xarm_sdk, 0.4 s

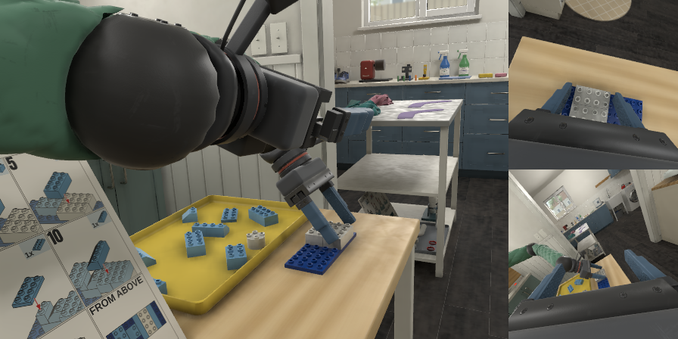R 826 -321 277, 40 91 -12, 85 -41 -33, 110. L 856 -53 34, 57 -23 -79, -36 -93 2, 76. Base. Camera 851 -747 314, -19 95 -24, 98 17 -7
right.set_servo_cartesian([825.9, -321.2, 276.8, -109.8, -69.4, -5.0])
right.set_gripper_position(850)
left.set_servo_cartesian([856.3, -53.0, 34.0, 178.9, -38.0, -20.2])
left.set_gripper_position(589)
base.move(0.0, 0.0, 0.0)

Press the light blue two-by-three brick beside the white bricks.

right.set_servo_cartesian([826.8, -321.0, 275.4, -109.7, -69.2, -5.0])
left.set_servo_cartesian([819.7, -71.3, 68.1, 179.1, -38.2, -28.3])
left.set_gripper_position(334)
base.move(-0.1, 0.1, 0.0)
